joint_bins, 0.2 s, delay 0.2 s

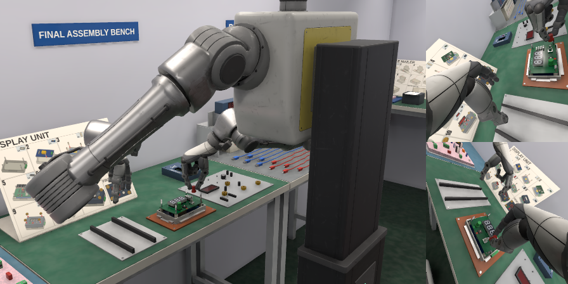R joints 21 33 -73 132 -2 -77 53, 395 -15 900, 4 2 -100, 82 57 5, 1, tips 17 38 134, 18 61 136, 7 49 68, -11 47 60. L joints 20 52 -47 125 41 -57 13, 506 179 909, 0 0 -100, -64 77 0, 84, tips 11 -1 133, 26 -101 135, 7 -101 135, -11 -43 71. Torso joints 845. Base. Camera -497 898 1418, 64 -72 -28, -75 -66 0

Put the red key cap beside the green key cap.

126 125 125 118 124 136 129 0 128 128 128 128 128 128 128 128 128 128 128 128 128 128 128 128 128 128 128 206 128 128 128 128 128 128 128 128 128 128 128 128 128 128 128 128
